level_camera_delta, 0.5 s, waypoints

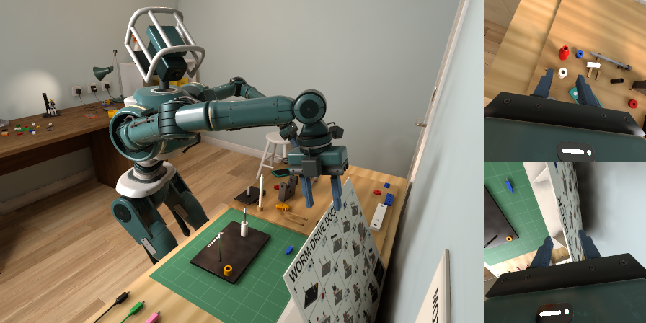R 183 343 535, 23 96 -14, 82 -27 -51, 50. L 286 525 1288, 55 79 -25, -41 -1 -91, 44. Base. Camera 637, 1 42 91, 100 -3 0

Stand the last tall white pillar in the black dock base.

R500500500 L520556493501495498500
